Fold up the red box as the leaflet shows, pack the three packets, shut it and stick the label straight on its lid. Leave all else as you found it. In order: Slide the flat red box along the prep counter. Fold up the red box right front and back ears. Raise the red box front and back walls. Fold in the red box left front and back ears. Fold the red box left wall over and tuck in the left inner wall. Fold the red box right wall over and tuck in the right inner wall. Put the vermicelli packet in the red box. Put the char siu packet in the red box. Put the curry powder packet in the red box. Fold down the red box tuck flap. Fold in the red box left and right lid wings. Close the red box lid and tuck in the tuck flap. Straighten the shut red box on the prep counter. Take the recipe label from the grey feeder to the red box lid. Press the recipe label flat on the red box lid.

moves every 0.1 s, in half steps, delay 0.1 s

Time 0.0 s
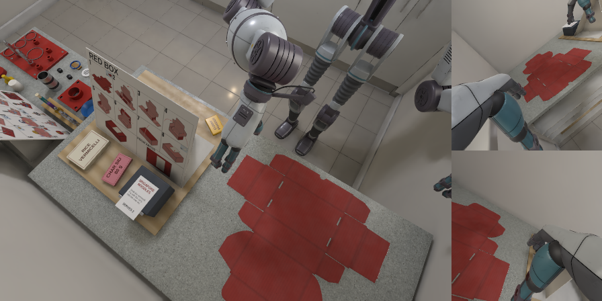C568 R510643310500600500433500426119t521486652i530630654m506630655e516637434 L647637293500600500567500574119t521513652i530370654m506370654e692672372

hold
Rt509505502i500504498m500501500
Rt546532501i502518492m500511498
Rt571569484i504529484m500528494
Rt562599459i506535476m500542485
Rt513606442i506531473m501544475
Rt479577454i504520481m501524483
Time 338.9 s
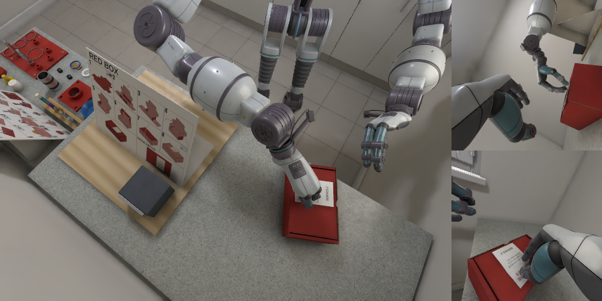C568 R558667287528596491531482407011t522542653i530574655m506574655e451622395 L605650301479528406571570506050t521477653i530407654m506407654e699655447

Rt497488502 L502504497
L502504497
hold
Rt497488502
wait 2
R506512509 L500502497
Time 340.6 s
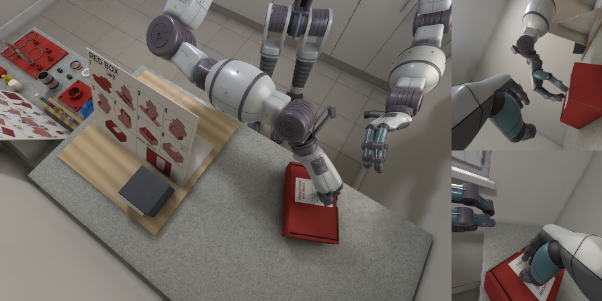C568 R574667289527596491531483407018t521535655i530574655m506574655e461626389 L606651301479528406571570506050t521477653i530407654m506407654e699655447

R540506492t503504499
R527506482
R510504472t500503499
R491502474t498502500 L500502500
R477502484
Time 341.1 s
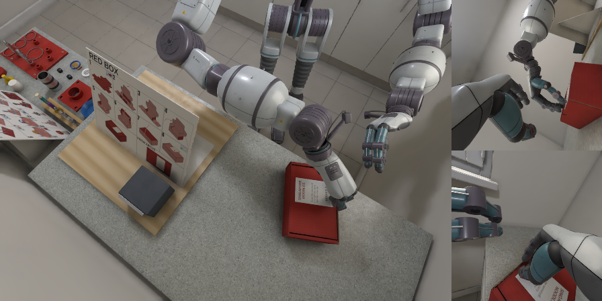C568 R580667284528596491531482407013t524540654i530574655m506574655e467627386 L606651301479528406571570506050t521477653i530407654m506407654e699655447

R466502496t498501500
R462502502
R461502507
R461502507e468488514
R461504507
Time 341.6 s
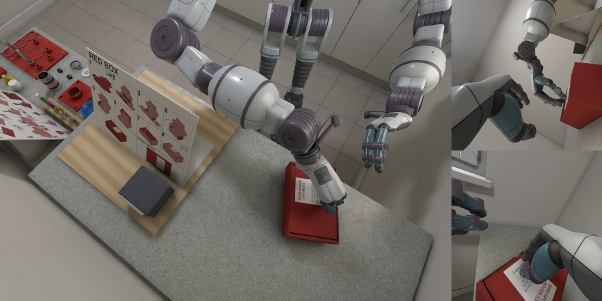C568 R571667284528596491531482407012t522542654i530574655m506574655e460625389 L606651301479528406571570505050t521477653i530407654m506407654e699655447

R459504506
R461504507
R459504506
R462504505t498498500
R462502505
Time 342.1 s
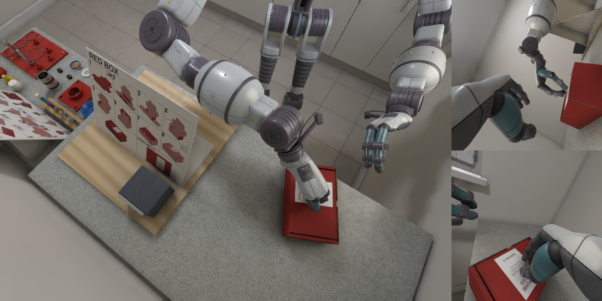C568 R561667285528596491531482407010t523543653i530574655m506574655e453622394 L606651301479528406571570506050t521477653i530407654m506407654e699655447

R476490503t498497500
R490478500
R500478500
Rt500501500
hold
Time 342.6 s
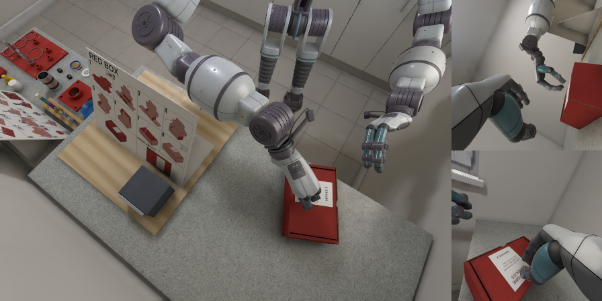C568 R557663286528596491531482407013t521541653i530574655m506574655e450620395 L606651301479528406571570506050t521477653i530407654m506407654e699655447

Rt501501500
R503494500
R513462506
R520428517500502500500t500499500i500502500m500502500e496474485
R520412534499508502500t500495500i500505500m500505500
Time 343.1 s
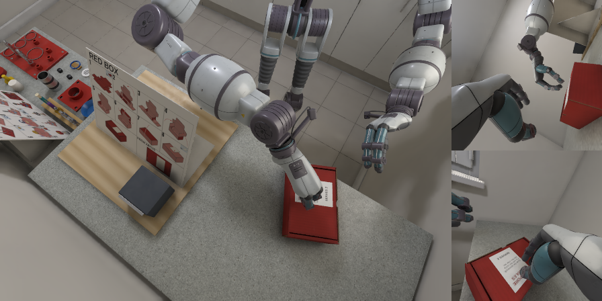C568 R558658286528596491531482407012t521542653i530574655m506574655e450618393 L606651301479528406571570506050t521477653i530407654m506407654e699655447

R518418551499516502500t500492500i500508500m500509500
R516430568499520502500t500489500i500510500m500510500
R513434575498524503500t500489500i500511500m500511500
R511438579498526503500t500489500i500511500m500511500e499502502
R512440580499526502500t500489500i500511500m500511500e506500495
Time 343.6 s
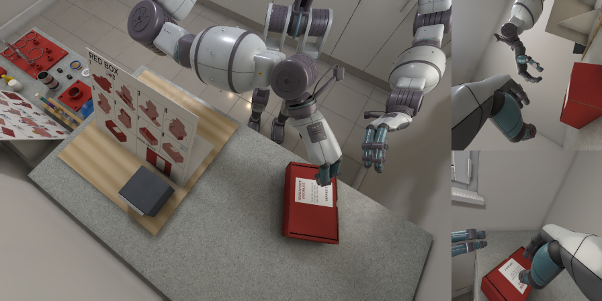C568 R562638302525596484515480403038t521529653i530588655m506588655e448618395 L606651301479528406571570506050t521477653i530407654m506407654e699655447

R511438579499526502500t500490500i500509500m500509500e514500488
R511442574499524504500e521500481
R508464547500516503500e517498483
R505488518
hold
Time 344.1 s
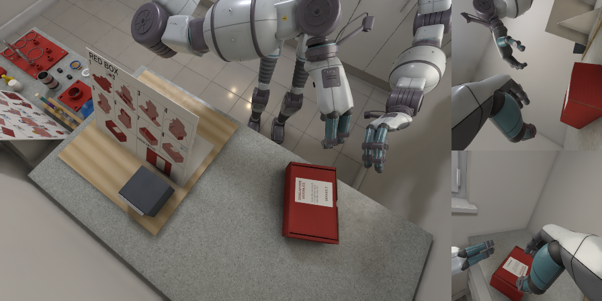C568 R565625318520595478497478402060t521518653i530598655m506598655e451618392 L606651301479528406571570505050t521477653i530407654m506407654e699655447

hold
R498500499
hold
hold
hold
